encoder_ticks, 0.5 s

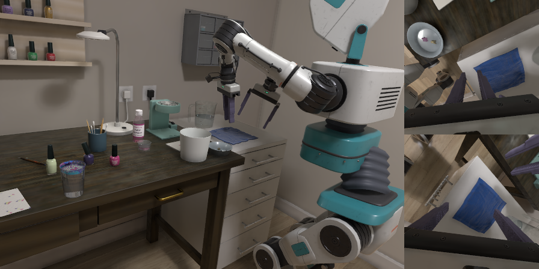R joints 66 24 -57 105 -119 101 -55, 500 -60 91, 27 17 -95, 81 49 32, 128. L joints 119 24 -126 87 -50 64 -62, 502 99 109, -3 -20 -98, 96 -29 3, 32. Torso joints 246. Camera -371 1031 438, 71 -63 -31, -64 -76 10
2793,2326,1400,3241,692,3192,1424,128,3407,2325,610,3035,1475,2773,1339,32,246

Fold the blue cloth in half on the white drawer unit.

2840,2375,1369,3053,846,3201,1549,128,3346,2246,602,3024,1454,2653,1603,32,246
